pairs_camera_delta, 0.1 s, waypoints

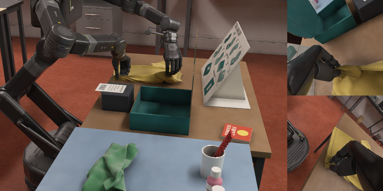R -122 -96 1776, -2 90 43, 14 -42 90, 0, tips 14 36 125, 22 51 126, 3 51 126, -12 48 122, -28 49 110. L 113 -104 1706, -3 89 46, -12 -46 88, 1, tips 15 -35 125, 22 -51 126, 4 -51 126, -13 -47 121, -27 -49 109. Base. Camera 1468, 3 -90 -43

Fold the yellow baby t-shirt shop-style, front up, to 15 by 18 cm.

R: position x=+0 y=-1 z=+0 rotation rx=+0.6 ry=+0.0 rz=+0.1 grip=+1 thumb thumb_x=+2 thumb_y=+16 thumb_z=-5 index index_x=-2 index_y=-8 index_z=-3 middle middle_x=+1 middle_y=-4 middle_z=-2 ring ring_x=+0 ring_y=+1 ring_z=+0 little little_x=+0 little_y=+0 little_z=+0 | L: position x=-2 y=-13 z=+17 rotation rx=-3.0 ry=+0.1 rz=-0.5 grip=+1 thumb thumb_x=+1 thumb_y=-16 thumb_z=-5 index index_x=-1 index_y=+8 index_z=-3 middle middle_x=+0 middle_y=+3 middle_z=-2 ring ring_x=+0 ring_y=+0 ring_z=+0 little little_x=+0 little_y=-1 little_z=+0 | base forward=+0 left=+1 turn_left=+0.0
